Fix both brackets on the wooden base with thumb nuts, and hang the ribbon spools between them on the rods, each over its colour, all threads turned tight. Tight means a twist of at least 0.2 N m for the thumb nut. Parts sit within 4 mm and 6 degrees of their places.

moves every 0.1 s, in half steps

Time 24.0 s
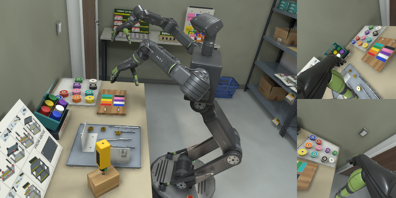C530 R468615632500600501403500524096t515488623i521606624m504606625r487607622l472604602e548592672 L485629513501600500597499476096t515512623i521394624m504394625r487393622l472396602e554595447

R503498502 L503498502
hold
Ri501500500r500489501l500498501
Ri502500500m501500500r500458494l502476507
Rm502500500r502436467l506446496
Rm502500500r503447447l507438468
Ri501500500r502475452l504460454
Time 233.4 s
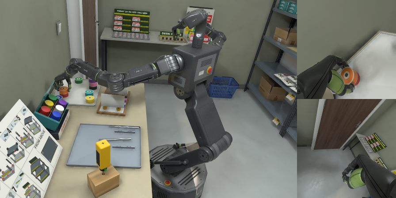C530 R570631733500600500430500571000t514538623i519549625m507544569r490541561l479540555e654617712 L383686583500600501599500486051t515488624i524422625m506422625r490458556l478458551e470642536

L501492498500508500500t500505500i500495500m500495500
L502482501499516502500t500512500i500487500m500486500r500500503l500501504
L501468498499524502500t500509500i500489500m500489500r500501504l500501503
L503460499500532500500t500505500r500502507l501502506
Rt501503499 L503456499500536500500r500501504l500501503
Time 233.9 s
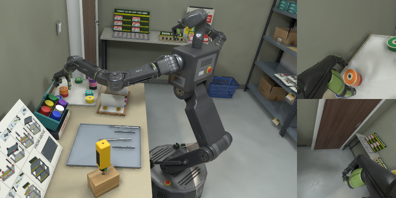C530 R570631733500600500430500571000t514538623i519549625m507544569r490541561l479540555e654617712 L383680583500600500594500465074t515498624i524409626m506409625r490459561l478460555e470640535

L503458499500538500500t500499500r500500504
L503456499500538500500r500500502l500500502
L503456499500538500500r500500502
L503458499500538500500r500500502
L504460500502538501500r500500502l501500502
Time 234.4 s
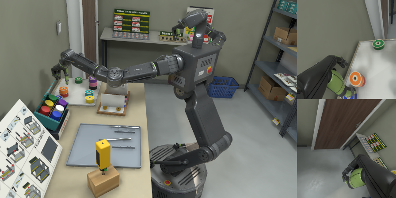C530 R570631733500600500430500571000t514538623i519549625m507544569r490541561l479540555e654617712 L383669583500600501576500435073t515497624i524409626m506409625r490459565l478460558e468637539

L508462503500538500500
L512468503499538502500r500501501
L521476504499538502500
L529484507500538500500
L534490510500538500500
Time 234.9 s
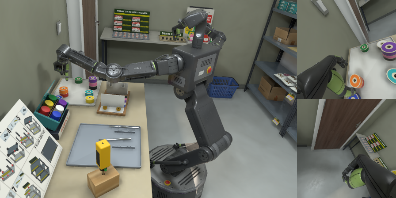C530 R570631733500600500430500571000t514538623i519549625m507544569r490541561l479540555e654617712 L387663585500600501548501412073t515497624i524409626m506409625r490460566l479461559e466633544

Ri500502500 L538494511500536500500
L541496510500536500500e501496491
L541498510500538500500e504498493
L543498511500538500500
L542498513500538500500
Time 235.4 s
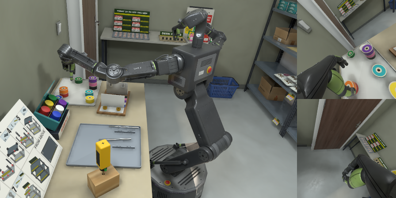C530 R570631733500600500430500571000t514538623i519549625m507544569r490541561l479540555e654617712 L398663588500600500514500401073t515497624i524409626m506409625r490460566l479461559e467633542

L540496512500538500500
L540498512500536500500
L542498513500536500500
L542498513500538500500
L540498512500538500500
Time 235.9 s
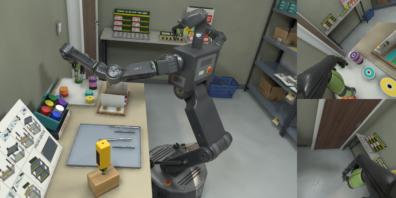C530 R570631733500600500430500571000t514538623i519549625m507544569r490541561l479540555e654617712 L408663591499600501479500402073t515497624i524409626m506409625r490460566l479461559e467634543

L540498512500538500500
L541496510498536499500
L541498510498536499500
L538498511500536500500
L534498510500532500500
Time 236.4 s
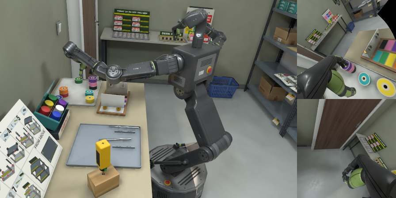C530 R570631733500600500430500571000t514538623i519549625m507544569r490541561l479540555e654617712 L418663594499600500447500415073t515497624i524409626m506409625r490460566l479461559e466635545

L529496507500526500500
L523496505501520498500
L513498501
L504498500500502500500
hold
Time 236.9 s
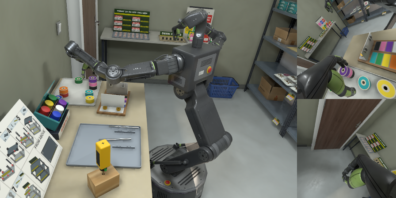C530 R570631733500600500430500571000t514538623i519549625m507544569r490541561l479540555e654617712 L422663595500600501438500422073t515497624i524409626m506409625r490460566l479461559e466636546

hold
L503498499 B501499500
B506494500
B517485500
B529475500
